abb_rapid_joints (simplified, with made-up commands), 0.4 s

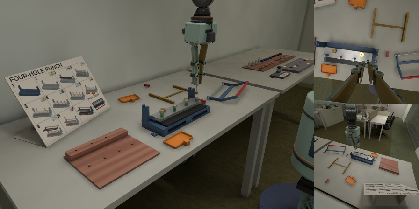R joints 60 23 124 2 33 29, 334 -510 163, 2 0 -100, -100 0 -2, 15. Torso joints 37. Base. Camera 1211 103 486, -66 -65 -39, -70 71 0
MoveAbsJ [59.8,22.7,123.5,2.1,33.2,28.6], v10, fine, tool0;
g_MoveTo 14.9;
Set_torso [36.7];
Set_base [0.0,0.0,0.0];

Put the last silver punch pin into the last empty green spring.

MoveAbsJ [59.7,24.3,124.4,0.1,31.5,30.3], v60, fine, tool0;
g_MoveTo 11.1;
